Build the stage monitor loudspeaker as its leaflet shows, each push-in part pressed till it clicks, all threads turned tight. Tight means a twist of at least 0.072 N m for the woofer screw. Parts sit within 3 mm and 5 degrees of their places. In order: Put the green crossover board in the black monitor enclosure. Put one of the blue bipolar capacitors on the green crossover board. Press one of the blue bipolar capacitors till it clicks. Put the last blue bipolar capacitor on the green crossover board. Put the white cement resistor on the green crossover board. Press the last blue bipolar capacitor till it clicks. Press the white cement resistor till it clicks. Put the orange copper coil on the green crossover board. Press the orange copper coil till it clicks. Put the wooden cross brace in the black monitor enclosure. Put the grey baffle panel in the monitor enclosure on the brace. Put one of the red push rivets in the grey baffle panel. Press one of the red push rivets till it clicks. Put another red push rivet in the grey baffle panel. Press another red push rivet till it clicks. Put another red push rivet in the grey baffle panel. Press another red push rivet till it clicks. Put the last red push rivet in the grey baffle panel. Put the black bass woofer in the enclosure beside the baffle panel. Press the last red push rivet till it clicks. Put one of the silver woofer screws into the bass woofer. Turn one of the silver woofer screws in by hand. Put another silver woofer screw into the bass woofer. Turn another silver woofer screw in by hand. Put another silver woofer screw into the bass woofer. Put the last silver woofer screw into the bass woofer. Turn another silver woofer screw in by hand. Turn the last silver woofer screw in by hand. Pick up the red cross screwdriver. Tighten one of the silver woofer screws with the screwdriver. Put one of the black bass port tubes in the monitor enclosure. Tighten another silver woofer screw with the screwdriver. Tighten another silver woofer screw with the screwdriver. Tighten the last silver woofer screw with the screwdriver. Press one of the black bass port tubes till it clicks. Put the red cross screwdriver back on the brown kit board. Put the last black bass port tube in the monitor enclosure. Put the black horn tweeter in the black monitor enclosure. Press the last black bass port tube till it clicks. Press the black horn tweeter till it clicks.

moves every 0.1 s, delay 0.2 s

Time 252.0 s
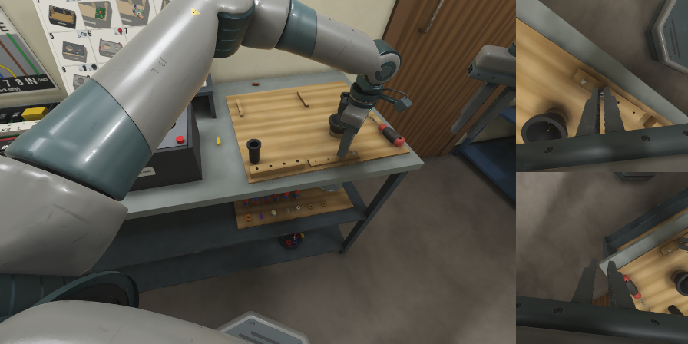C550 R619591355500600500412500547020e644528273 L563623370501600500448500414007e484528351

R445524520e473508534 L449458513500476500500
R445525520 L442466516499477501500
R445525520 L440469517499477501500e451477501
R445525520 L441469517499477501500e452479499
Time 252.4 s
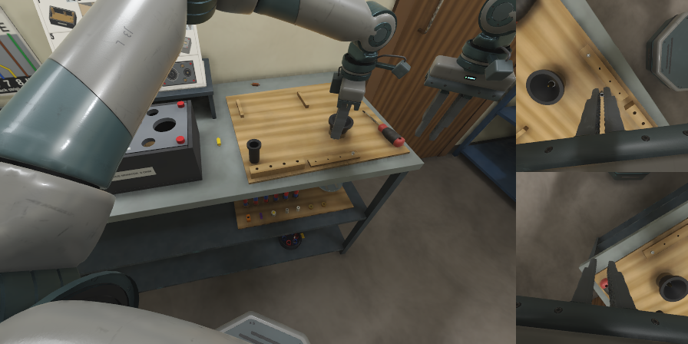C550 R603599361500600499412501547020e637530283 L552607373501600500475501403007e473515350

R446525520 L440469517500476501500e451479496
R450529519 L440469517500476500500e452481494
R456532517 L442471516500476500500
R471531511 L452475513500476500500
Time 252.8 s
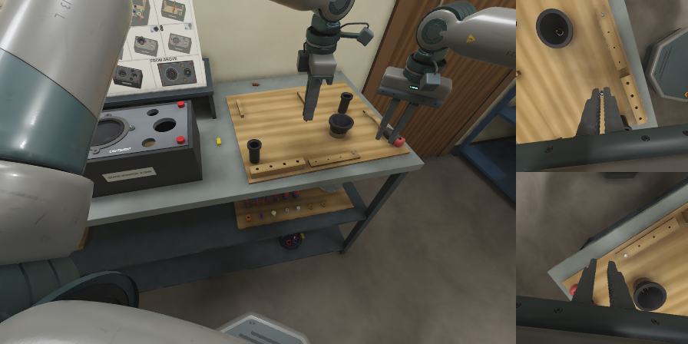C550 R584609368500600499412501547020e627534295 L532597380501600500504500400007e454506350

R485527504 L465481509500478501500e472501499
R497517500 L481489505500485501500e485507503
hold
L498498500
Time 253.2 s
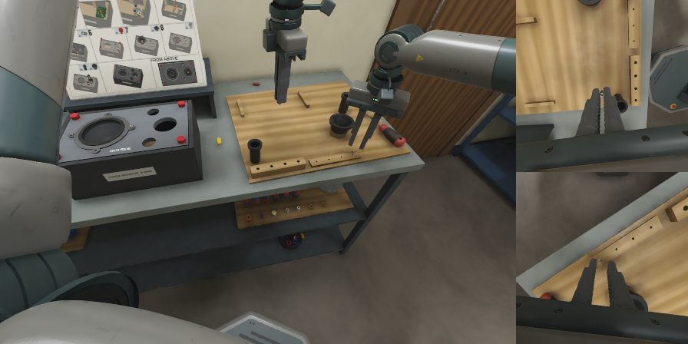C550 R573619373501600499412501547020e619540302 L515588384501600500533500405007e440501347

hold
L500499498500500500500
hold
hold
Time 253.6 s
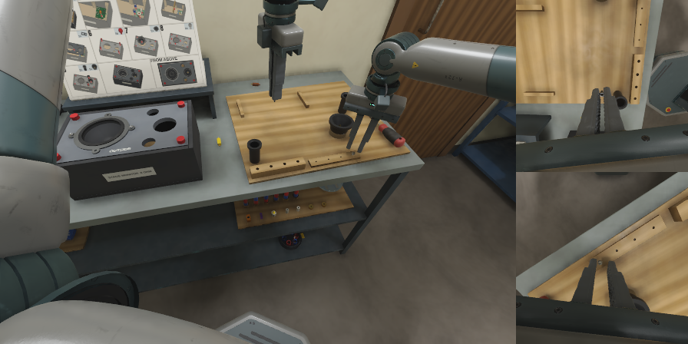C550 R573622373500600500412500547020e618541302 L512587385500600500538500408007e437503347

R501500499 L501499499
R502500499 L502499498
hold
R501499498
hold
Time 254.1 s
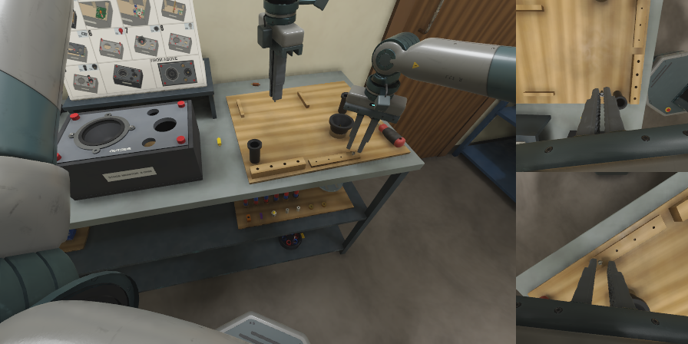C550 R573622373500600500412500547020e619541302 L513587385500600500538500408007e437503347

L500500499
hold
R500500499 L500499499500493500500
R501504499 L500499499500472500500
